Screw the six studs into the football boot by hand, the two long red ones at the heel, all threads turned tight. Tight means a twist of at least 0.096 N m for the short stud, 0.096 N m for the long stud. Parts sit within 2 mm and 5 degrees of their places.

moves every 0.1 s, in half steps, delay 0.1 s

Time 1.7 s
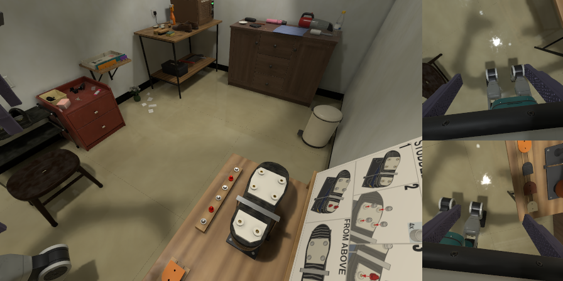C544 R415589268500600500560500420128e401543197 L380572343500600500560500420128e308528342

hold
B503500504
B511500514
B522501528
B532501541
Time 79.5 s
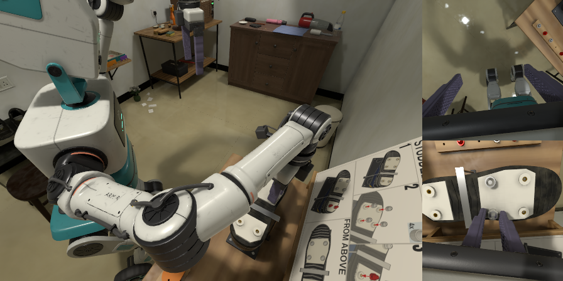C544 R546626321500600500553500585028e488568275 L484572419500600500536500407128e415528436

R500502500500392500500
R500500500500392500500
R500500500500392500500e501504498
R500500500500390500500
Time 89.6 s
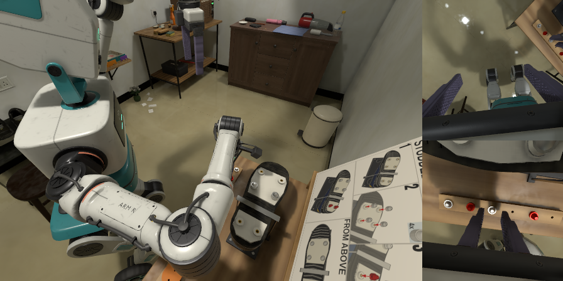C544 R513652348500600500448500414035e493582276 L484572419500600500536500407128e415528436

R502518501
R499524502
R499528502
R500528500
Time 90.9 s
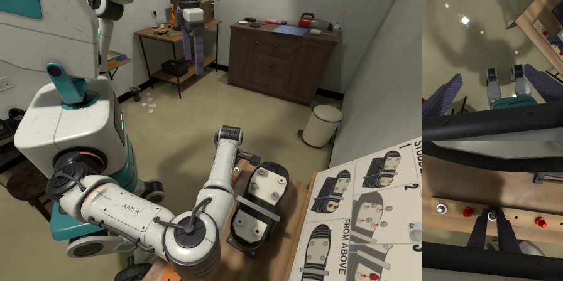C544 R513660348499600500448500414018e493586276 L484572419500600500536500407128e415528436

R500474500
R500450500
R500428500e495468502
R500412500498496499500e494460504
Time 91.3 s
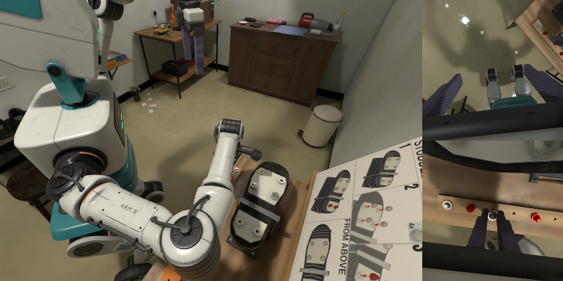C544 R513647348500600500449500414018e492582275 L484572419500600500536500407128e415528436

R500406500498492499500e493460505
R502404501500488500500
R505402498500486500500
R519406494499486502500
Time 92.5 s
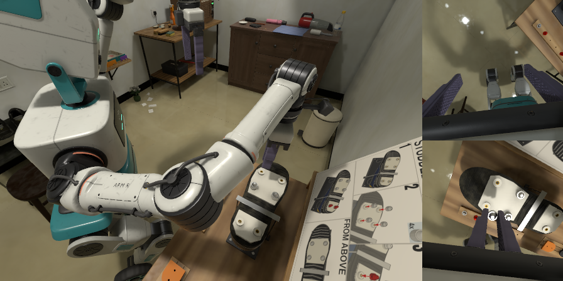C544 R546612337498600501478500402018e493567290 L484572419500600500536500407128e415528436

R565516479499484497500
R539522489499488497500
R515524497499492497500
R505516498
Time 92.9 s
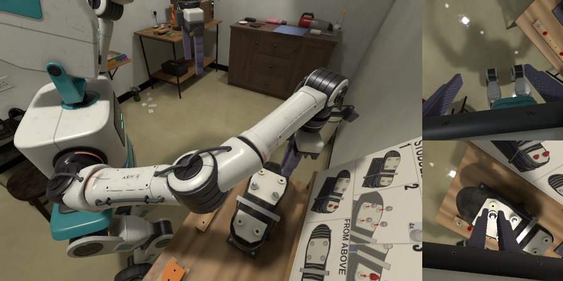C544 R555615335499600500488500401018e495569294 L484572419500600500536500407128e415528436

R501506498
hold
hold
hold
R500504500
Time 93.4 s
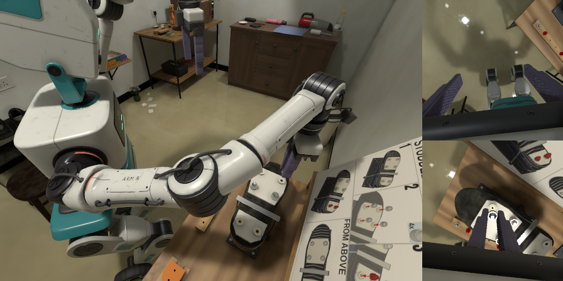C544 R555616334500600500488500401018e495570294 L484572419500600500536500407128e415528436

R500510500
R502512501
R502512501
R500512500
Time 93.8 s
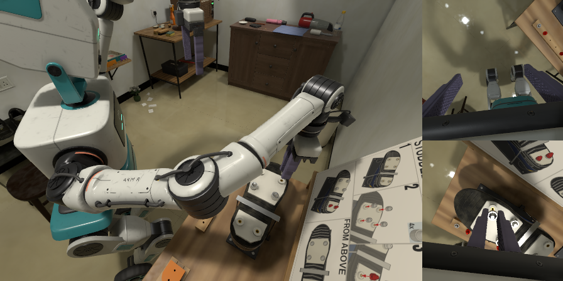C544 R555619335499600500488500401018e496571293 L484572419500600500536500407128e415528436

R498510499
R500510500
R500510500
R500512500
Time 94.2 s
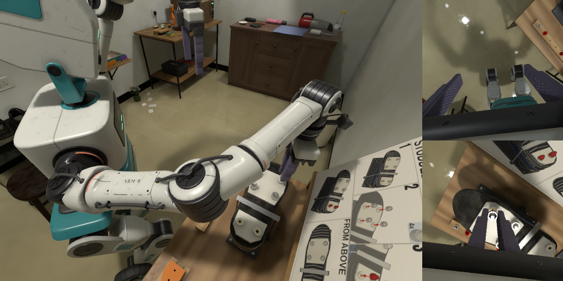C544 R555621334499600500488500401018e496572292 L484572419500600500536500407128e415528436

R500512500
R500512500
R500510500
R500510500
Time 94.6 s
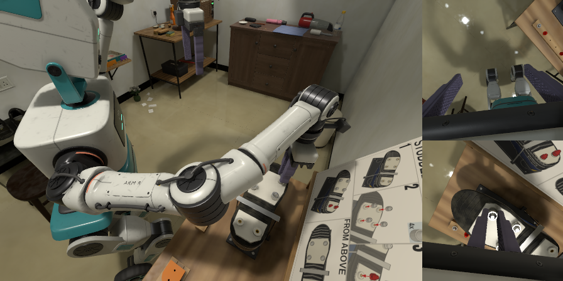C544 R555624335500600500488500401018e496573291 L484572419500600500536500407128e415528436

R500512500
R500512500
R500510500
R500508500
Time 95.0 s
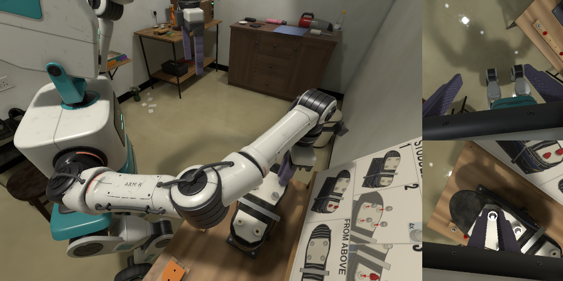C544 R555626335500600500488500401018e496574291 L484572419500600500536500407128e415528436

hold
R500502500
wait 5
R500502500500502500500
R500502500500520500500
R500502500500542500500
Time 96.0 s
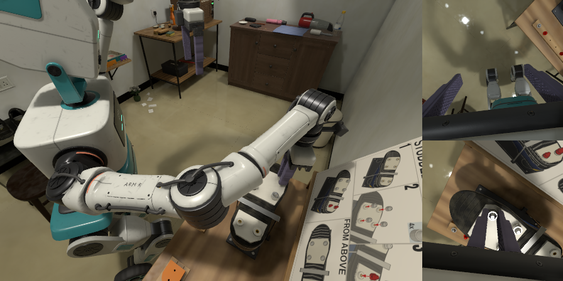C544 R555626335500600500482500402018e496574291 L484572419500600500536500407128e415528436

R500500500500572500500
R500500500500598500500
R500500500500608500500
R500500500500608500500
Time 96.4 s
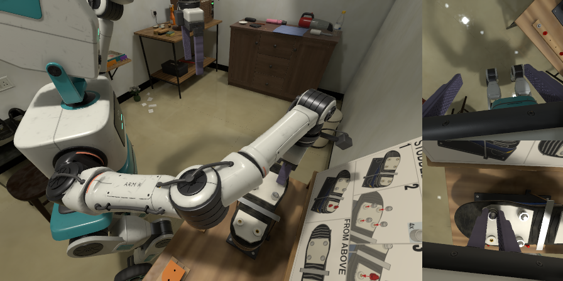C544 R555626335500600500418500443018e496573291 L484572419500600500536500407128e415528436

R500500500500608500500
R500500500500608500500e497490501
R500500500500608500500
R500500500500608500500
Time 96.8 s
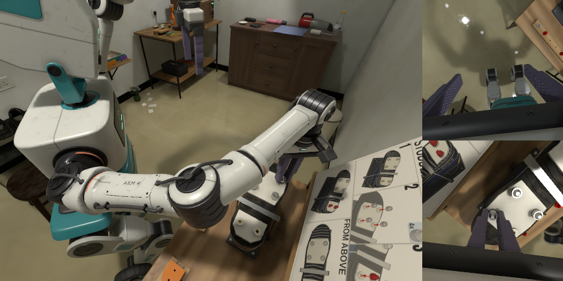C544 R555626335500600500403500523018e495572291 L484572419500600500536500407128e415528436

R500500500499608502500
R500500500499608502500
R500500500500610500500
R500500500500610500500e496492498
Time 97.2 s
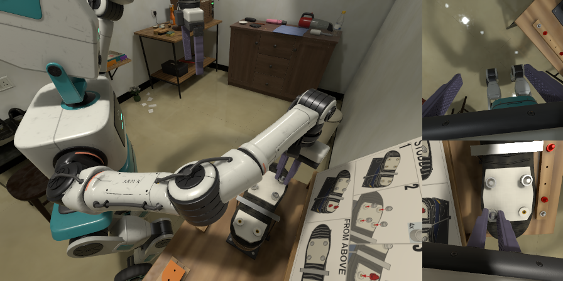C544 R555626335500600500452500588018e495571291 L484572419500600500536500407128e415528436

R500500500500608500500
R500500500500608500500
R500500500500608500500
R500500500500608500500e496488503
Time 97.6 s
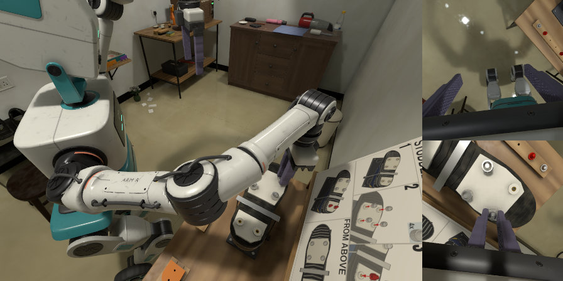C544 R555626335500600500522500597018e495570291 L484572419500600500536500407128e415528436

R500500500500610500500
R500500500500610500500
R500500500500608500500
R500500500499608502500
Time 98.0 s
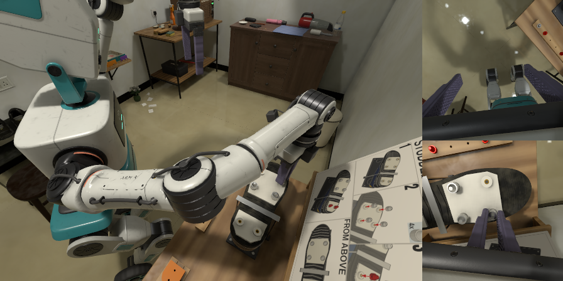C544 R555626334500600500588500548018e494568291 L484572419500600500536500407128e415528436

R500500500499608502500
R500500500500604500500
R500500500500582500500
R500500500500558500510
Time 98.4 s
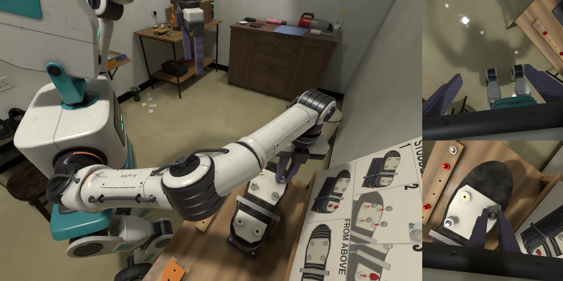C544 R555626334500600500597500476018e494567292 L484572419500600500536500407128e415528436

R500500500500530500500
hold
hold
R500500500500494500500
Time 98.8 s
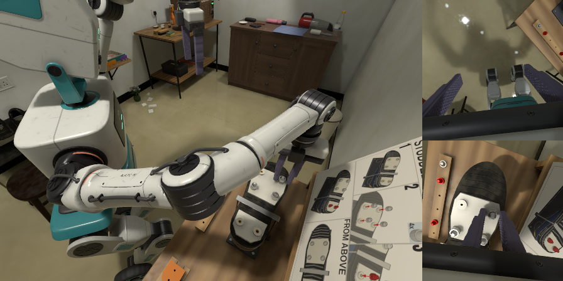C544 R555626335500600500593500463028e494567292 L484572419500600500536500407128e415528436

R500500500500464500500e499496502
R500500500500428500500
R500500500500406500500
R500502500500396500500
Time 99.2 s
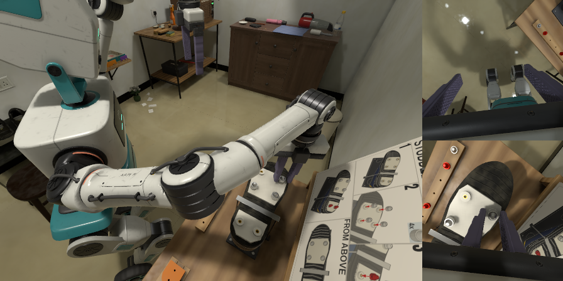C544 R555626335500600500598500520028e494567292 L484572419500600500536500407128e415528436

R500500500500392500500
R500500500500392500500
R500500500500392500500
R500500500501390498500
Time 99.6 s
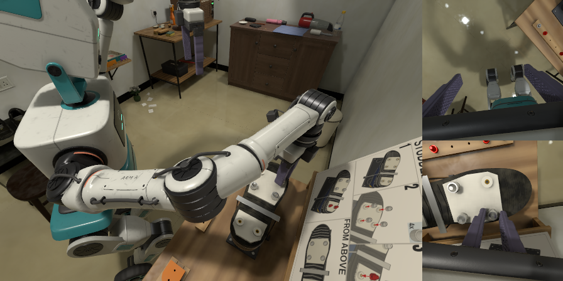C544 R555626335499600500560500580028e495569292 L484572419500600500536500407128e415528436

R500500500501390498500
R500500500500392500500e500500500
R500500500500392500500
R500500500500392500500
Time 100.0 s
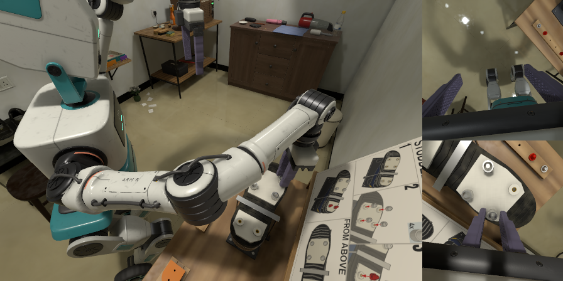C544 R555626335500600500480500598028e495570291 L484572419500600500536500407128e415528436

R500500500500392500500
R500500500500392500500
R501500498500392500500
R500500500502392501500
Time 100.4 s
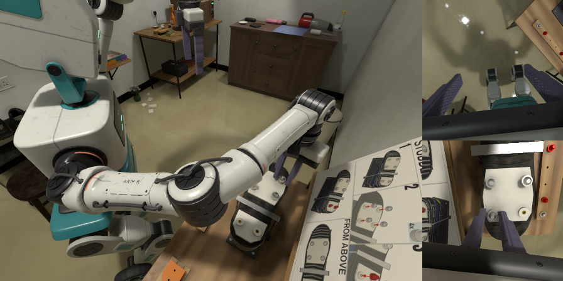C544 R555626335500600500409500542028e495572291 L484572419500600500536500407128e415528436

R500500500500392500500
R500500500500392500500
R500500500500390500500e500500500
R500500500500390500500
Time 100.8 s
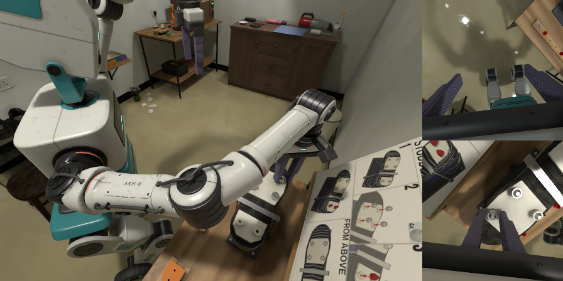C544 R555626334500600500408500460028e496573291 L484572419500600500536500407128e415527436

R500500500500392500500
R500502500500392500500
R500500500500392500500
R500500500500394500494
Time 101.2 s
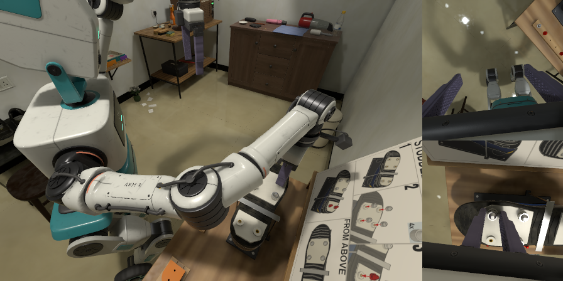C544 R555626335500600500459500409028e496574290 L484572419500600500536500407128e415527436

R500500500500400500500
R500500500500414500500
R500500500500450500500
R500500500500484500500
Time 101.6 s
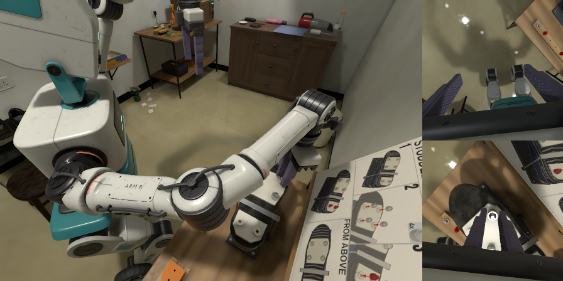C544 R555626334500600500519500402022e496575290 L484572419500600500536500407128e415527436

hold
R500500500500500500491
hold
hold
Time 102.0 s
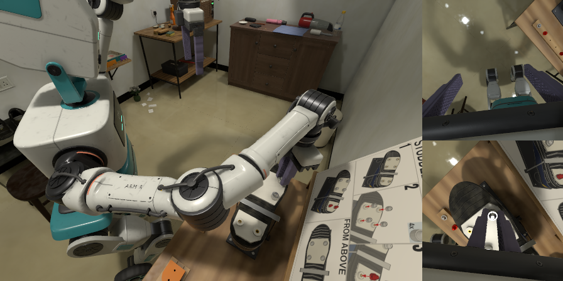C544 R555626335500600500519500402018e496575290 L484572419500600500536500407128e415527436

R500500500500500500492
R500500500500500500492
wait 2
R500500500500536500500e497490501
R500500500500574500500
R500500500500594500500
R500500500500604500500
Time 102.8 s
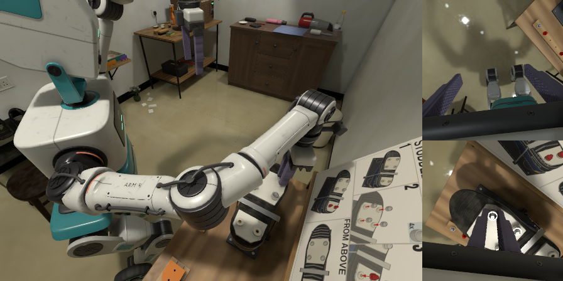C544 R555626335500600500472500404018e496574290 L484572419500600500536500407128e415528436

R500500500500608500500
R500500500500608500500
R500500500499608502500
R500500500499608502500
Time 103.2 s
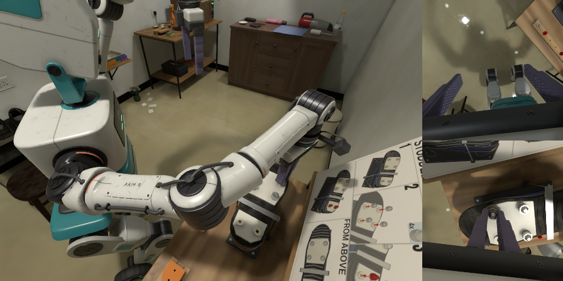C544 R555626335500600500410500456018e496573291 L484572419500600500536500407128e415528436

R500500500500610500500e497490501
R500500500500610500500
R500500500500608500500
R500500500500608500500
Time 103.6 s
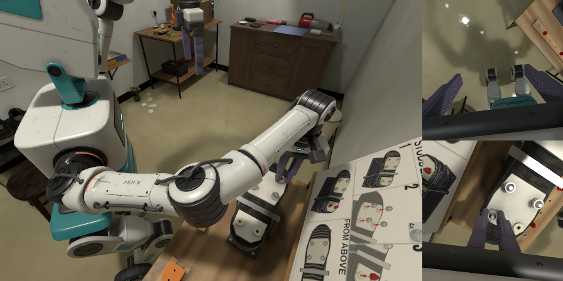C544 R555626335500600500407500537018e495572291 L484572419500600500536500407128e415528436

R500500500500608500500
R500500500500608500500
R500500500500610500500e497490501
R500500500499610502500
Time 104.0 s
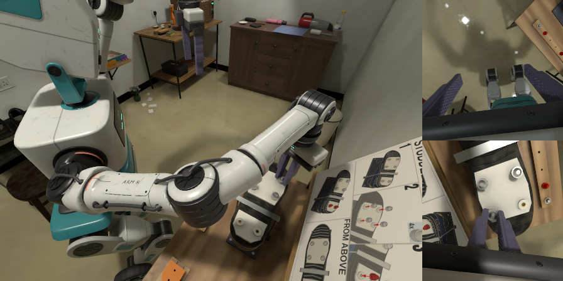C544 R555626335500600500466500594018e495571291 L484572419500600500536500407128e415528436

R500500500499608502500
R500500500500608500500
R500500500498608499500
R500500500500608500500
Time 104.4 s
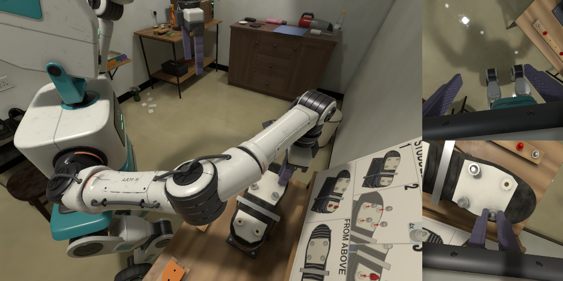C544 R555626335500600500547500588018e495570291 L484572419500600500536500407128e415528436

R500500500500608500500e496488503
R500500500499610502500
R500500500499610502500
R500500500500606500500
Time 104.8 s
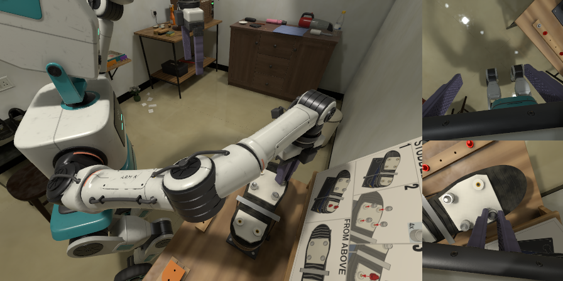C544 R555626334500600500599500514018e494568292 L484572419500600500536500407128e415528436

R500500500500598500500
R500500500499584502510
R500500500499548502500
R500500500500516500500
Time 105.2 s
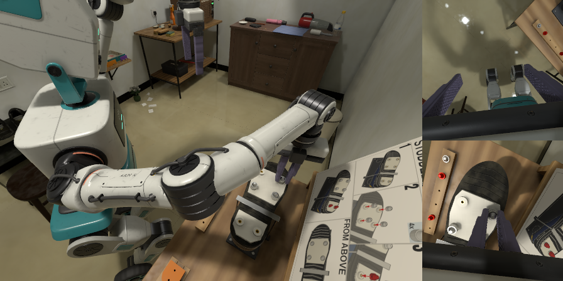C544 R555626335500600500594500466022e494567292 L484572419500600500536500407128e415528436

hold
R500500500500494500500
R500500500500462500500
R500500500500430500500
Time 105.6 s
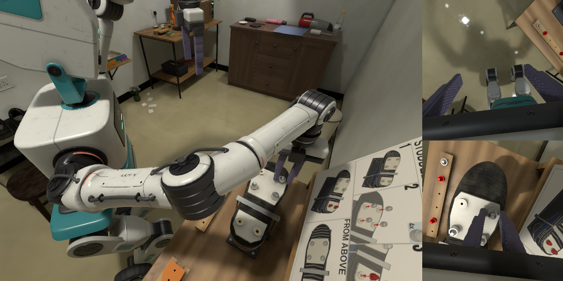C544 R555626335500600500599500484028e494567292 L484572419500600500536500407128e415528436

R500500500500408500500
R500500500500396500500e502502501
R500500500500392500500
R500500500500392500500
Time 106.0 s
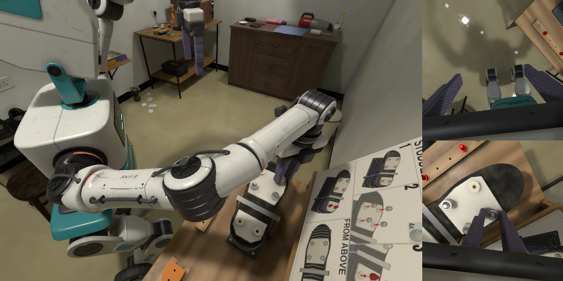C544 R555626335500600500581500559028e494568292 L484572419500600500536500407128e415528436

R500502500500392500500
R500500500501392498500
R500500500501390498500
R500500500500390500500
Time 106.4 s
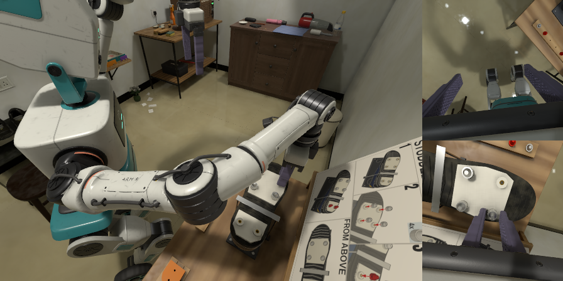C544 R555626335500600500520500598028e495570291 L484572419500600500536500407128e415528436

R500500500500392500500
R500500500500392500500e500500500
R501500498500392500500
R500500500500392500500
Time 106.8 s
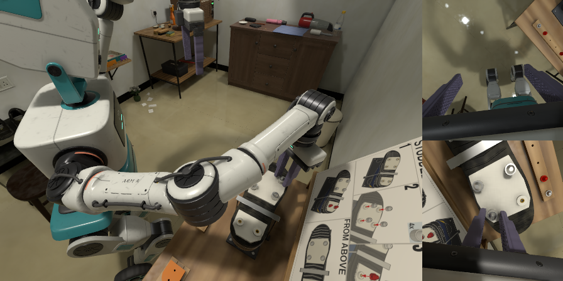C544 R555626335500600500441500581028e495571291 L484572419500600500536500407128e415528436

R500500500500392500500
R500500500500392500500
R500500500500392500500
R500500500500392500500
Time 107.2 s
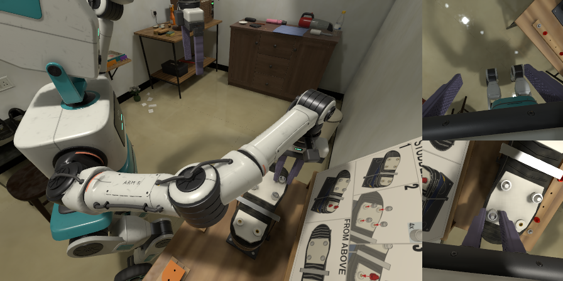C544 R555626335500600500400500500028e496573291 L484572419500600500536500407128e415528436

R500500500500390500500
R500500500500390500500e500500500
R500500500500392500500
R500500500500392500500
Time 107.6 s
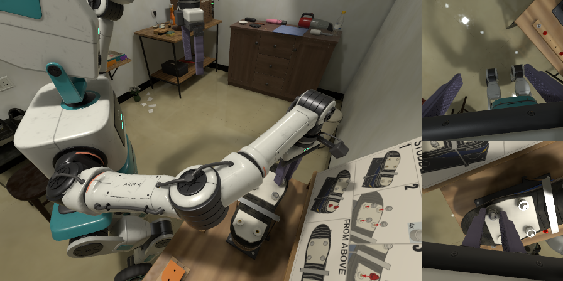C544 R555626335500600500433500425028e496573290 L484572419500600500536500407128e415528436

R500500500500392500500
R500500500500394500494
R500500500500402500500
R500500500500416500500
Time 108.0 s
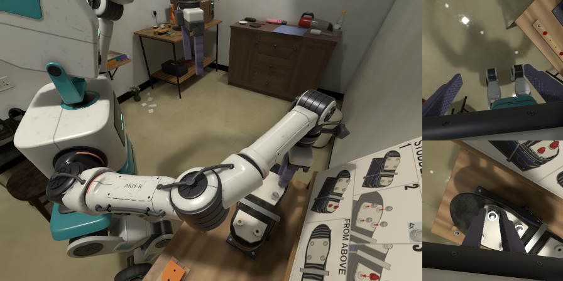C544 R555626334500600500497500400028e496575290 L484572419500600500536500407128e415528436

R500500500500450500500
hold
hold
hold
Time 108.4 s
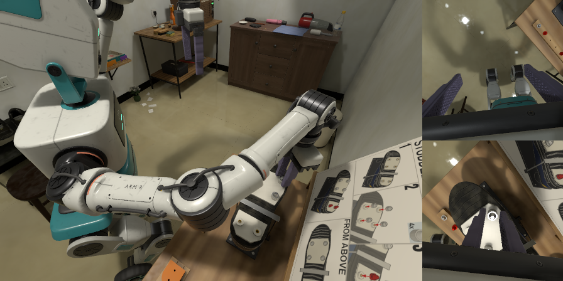C544 R555626334500600500519500402028e496575290 L484572419500600500536500407128e415528436

hold
R500500500500500500491
hold
hold
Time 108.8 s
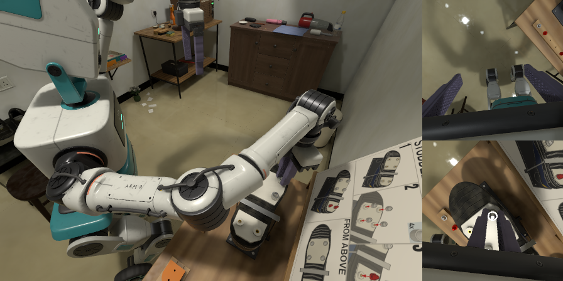C544 R555626335500600501519500402018e496575290 L484572419500600500536500407128e415528436

R500500500500500500492
R500500500500500500492
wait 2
R500500500500536500500
R500500500499574502500e498490504
R500500500499594502500
R500500500500602500500
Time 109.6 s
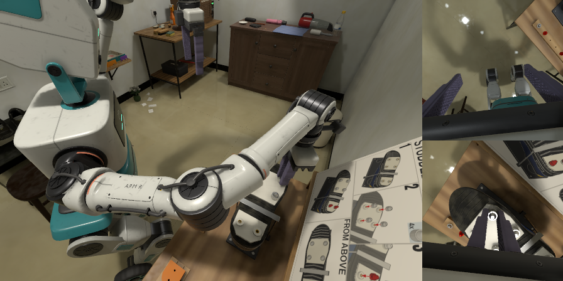C544 R555626335499600500472500404018e496574291 L484572419500600500536500407128e415527436

R500500500498606499500
R500500500498608499500
R500500500500610500500
R500500500500610500500
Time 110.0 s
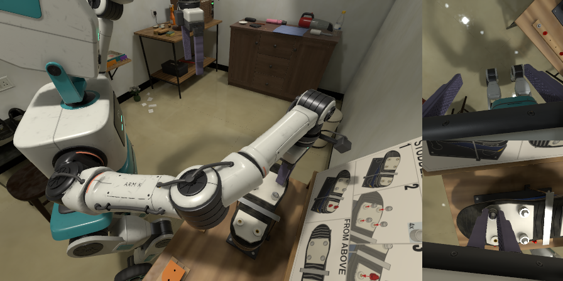C544 R555626334500600500416500446018e496573291 L484572419500600500536500407128e415527436

R500500500500608500500e497492501
R500500500500608500500
R500500500500608500500
R500500500500608500500
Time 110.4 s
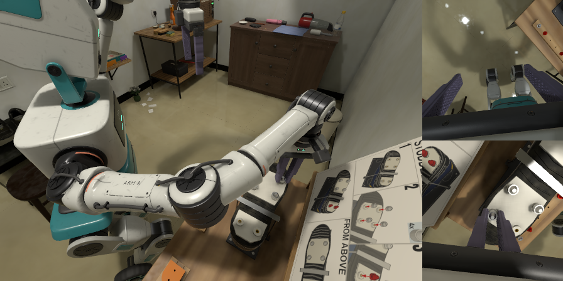C544 R555626334500600500404500527018e495572291 L484572419500600500536500407128e415528436

R500500500500610500500
R500500500500610500500e497490501
R500500500500608500500
R500500500500608500500
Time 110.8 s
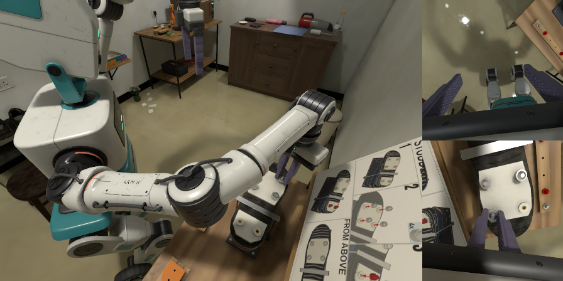C544 R555626335500600500456500590018e495571291 L484572419500600500536500407128e415528436

R500500500500608500500
R500500500500608500500
R500500500500608500500
R500500500500608500500e496488503
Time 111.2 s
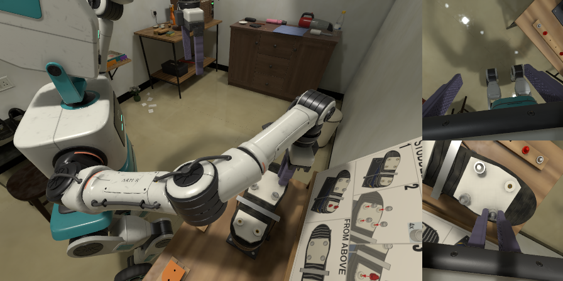C544 R555626335500600500537500593018e495570291 L484572419500600500536500407128e415528436

R500500500500610500500
R500500500500610500500
R500500500500608500500
R500500500500606500500
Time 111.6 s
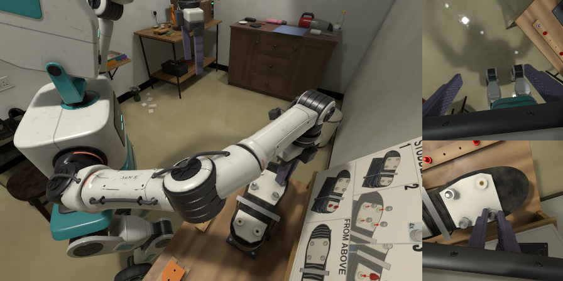C544 R555626335500600500594500535018e494568291 L484572419500600500536500407128e415528436

R500500500500598500500
R500500500500582500510
R500500500500548500500
R500500500500516500500
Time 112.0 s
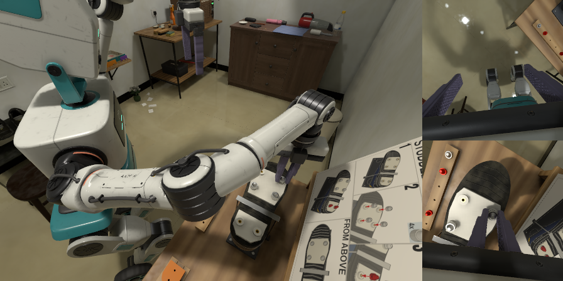C544 R555626335500600500595500469018e494567292 L484572419500600500536500407128e415528436

hold
R500500500500494500500
R500500500500464500500
R500500500500430500500e501498503
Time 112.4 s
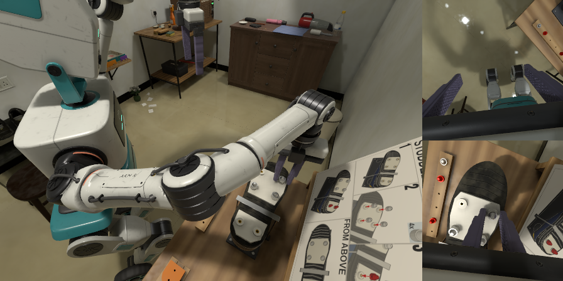C544 R555626335500600500597500477028e494567291 L484572419500600500536500407128e415528436

R501500498500408500500
R500500500500396500500
R500500500500392500500
R500500500500392500500
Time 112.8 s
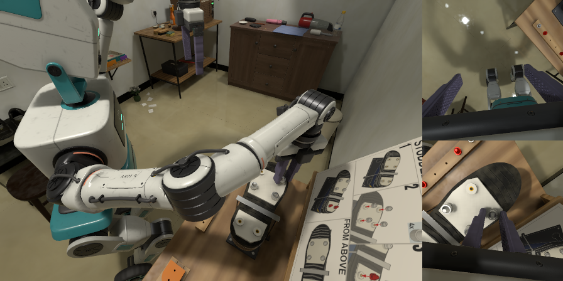C544 R555626335500600500586500551028e494568291 L484572419500600500536500407128e415528436

R500500500500392500500
R500500500500392500500
R500502500500392500500
R501502498500392500500
